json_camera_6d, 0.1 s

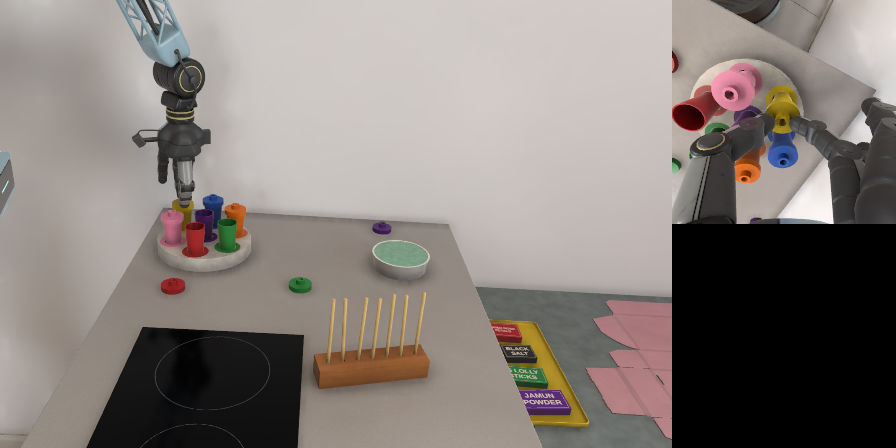R -354 -70 1409, -9 88 47, -38 -46 80, 17, tips 0 -24 176, 30 100 174, 0 17 178, -30 109 169. Camera 687, 7 -90 -43
{"arm": {"position": [-0.354, -0.070, 1.409], "rotation": [-0.921, 0.104, -0.376, -0.379, -0.465, 0.800], "gripper": 0.017, "thumb": [0.000, -0.024, 0.176], "index": [0.030, 0.100, 0.174], "middle": [0.000, 0.017, 0.178], "ring": [-0.030, 0.109, 0.169]}}

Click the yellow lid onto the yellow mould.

{"arm": {"position": [-0.354, -0.071, 1.409], "rotation": [-0.921, 0.104, -0.376, -0.379, -0.465, 0.800], "gripper": 0.025, "thumb": [0.000, -0.029, 0.176], "index": [0.030, 0.104, 0.171], "middle": [0.000, 0.023, 0.178], "ring": [-0.030, 0.112, 0.167]}}
